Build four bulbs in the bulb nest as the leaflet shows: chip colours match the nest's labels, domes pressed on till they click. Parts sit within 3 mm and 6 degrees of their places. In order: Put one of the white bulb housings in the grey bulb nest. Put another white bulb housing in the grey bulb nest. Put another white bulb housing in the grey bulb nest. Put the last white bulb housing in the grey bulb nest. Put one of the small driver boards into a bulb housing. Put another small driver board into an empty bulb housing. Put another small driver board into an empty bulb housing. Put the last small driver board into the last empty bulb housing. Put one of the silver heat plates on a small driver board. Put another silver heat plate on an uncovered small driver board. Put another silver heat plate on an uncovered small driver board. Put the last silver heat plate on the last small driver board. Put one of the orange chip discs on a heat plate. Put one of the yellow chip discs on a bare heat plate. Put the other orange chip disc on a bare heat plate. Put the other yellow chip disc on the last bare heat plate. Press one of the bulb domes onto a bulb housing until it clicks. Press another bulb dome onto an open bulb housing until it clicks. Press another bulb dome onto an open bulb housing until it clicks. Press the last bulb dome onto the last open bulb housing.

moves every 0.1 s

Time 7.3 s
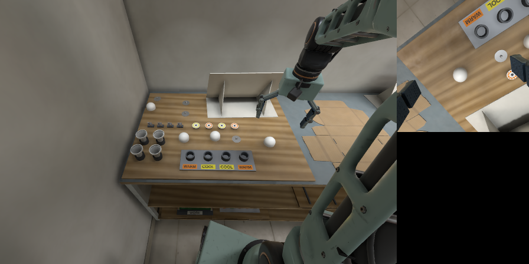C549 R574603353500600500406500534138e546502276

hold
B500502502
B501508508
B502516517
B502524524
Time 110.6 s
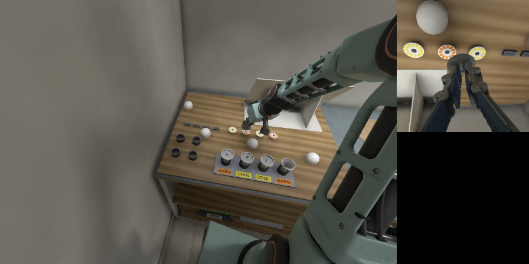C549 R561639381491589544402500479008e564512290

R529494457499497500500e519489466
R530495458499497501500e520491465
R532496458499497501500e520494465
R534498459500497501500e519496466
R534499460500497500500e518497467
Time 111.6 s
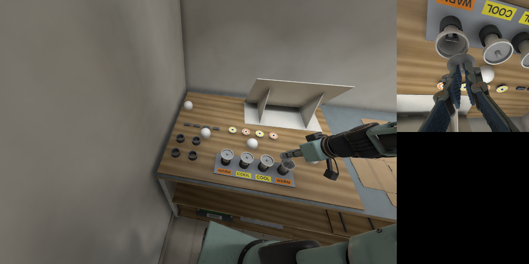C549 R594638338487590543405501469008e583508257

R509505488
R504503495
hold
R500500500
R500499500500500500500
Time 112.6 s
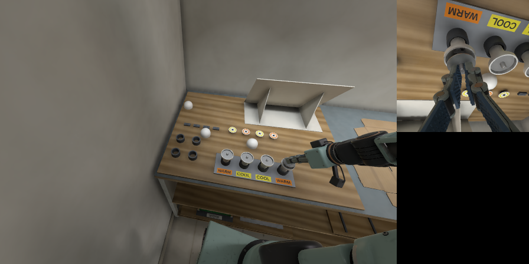C549 R596641335486590542405500468008e585509255

R501506499
R500507500
R500507500
R500506500
R500504500
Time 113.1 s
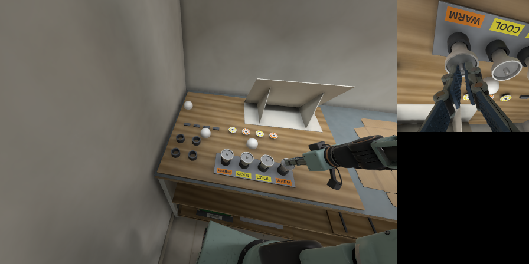C549 R596644334486590542405500468008e588511256

hold
hold
hold
R500500500500500500506
hold
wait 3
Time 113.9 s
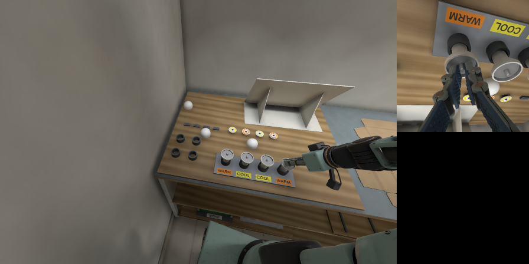C549 R596645334486590542405500468009e589511256

hold
R500497500
R500492500
R500489505498502500540
R502490515496505500540
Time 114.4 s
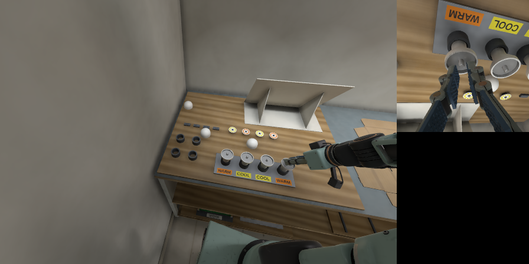C549 R596642335487590541405500470020e585510257

R502495527493507500536
R504502536491510499500e490504541
R504508541490511499500e493510547
R505511543489512499500e491515553
R504513543489513499500
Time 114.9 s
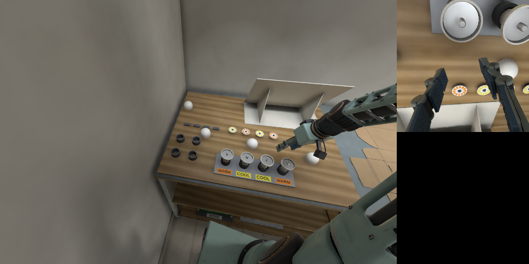C549 R599643354493596527401496487056e580513280

R504514544489513498500
R504515543489512498500
R503516542490512499500
R503515538491512499500
R503513531492510499500
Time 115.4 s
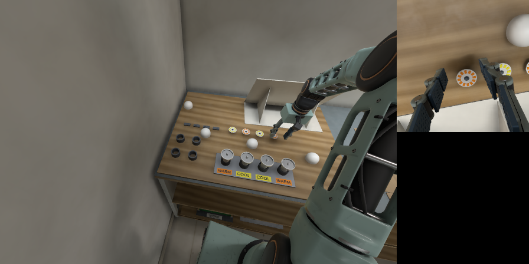C549 R601651377499600507401498512056e575529307

R502511524494507499500
R502508516497505499500
R501505509499503499500
hold
hold
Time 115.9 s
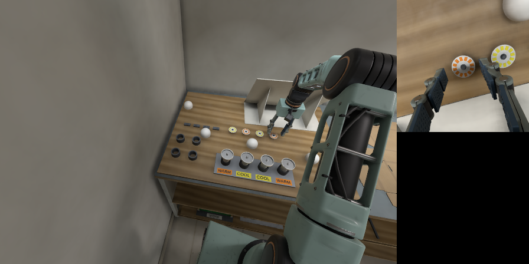C549 R602655385500600500402500520056e574539316

hold
R500505501
R500510502
R500512501
R500510500
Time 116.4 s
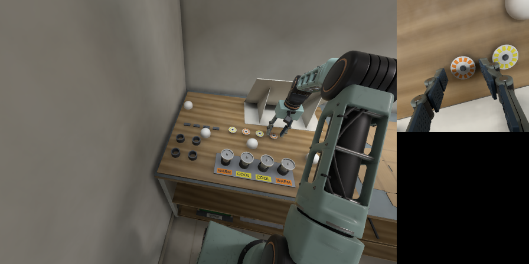C549 R602658386500600500402500520056e574541317

R500507500
R500505500
hold
hold
R500499500500500500480
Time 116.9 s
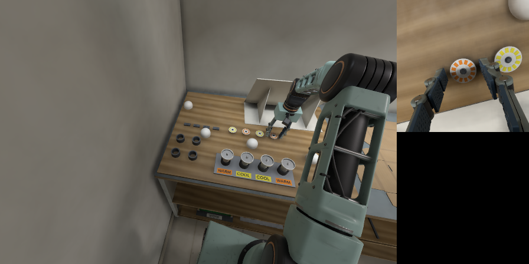C549 R602661386500600501402500520056e575542318

hold
hold
hold
hold
hold
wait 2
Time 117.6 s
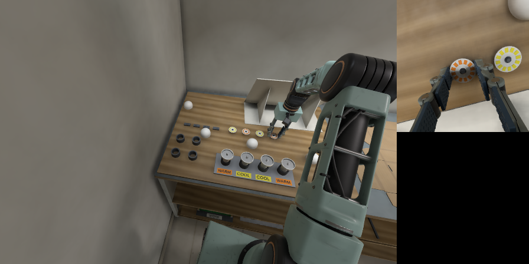C549 R602661386500600501402500520041e575542317

R500495500
R500488499
R499481491
R498476482
R497473470
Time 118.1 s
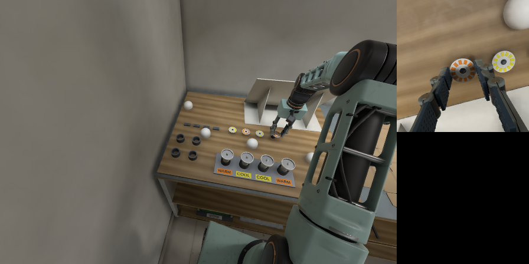C549 R601651380500600501402500520041e573535313

R496474460
R496476455
R496479452
R496484451
R496488452
